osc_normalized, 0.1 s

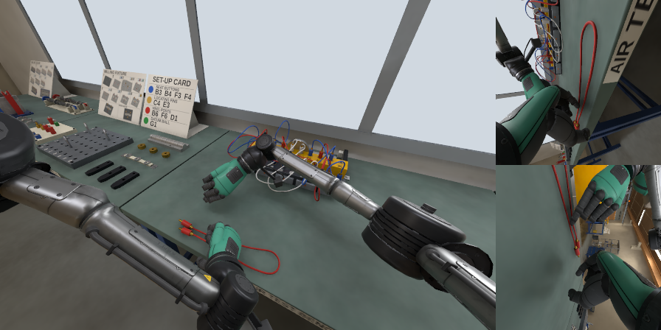R 591 89 45, 36 66 -66, -88 48 0, 17, tips 15 24 124, 16 70 125, 6 43 74, -10 40 66, -21 39 60. L 429 75 13, 39 63 -67, -85 52 0, 30, tips 15 -16 124, 15 -78 126, 6 -44 74, -10 -40 66, -22 -39 60. Base. Camera 190 -4 431, 82 -4 -58, -4 -100 1

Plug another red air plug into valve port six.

[0.000, 0.000, 0.000, 0.000, 0.000, 0.000, 0.65, 0.000, 0.000, 0.000, 0.000, 0.000, 0.000, 0.000, 0.000, 0.000, 0.000, 0.000, 0.000, 0.000, 0.000, 0.000, 0.054, 0.016, -0.002, 0.000, 0.000, 0.000, 0.38, 0.000, 0.000, 0.000, 0.000, 0.000, 0.000, 0.000, 0.000, 0.000, 0.000, 0.000, 0.000, 0.000, 0.000, 0.000, 0.000, 0.000, 0.000]
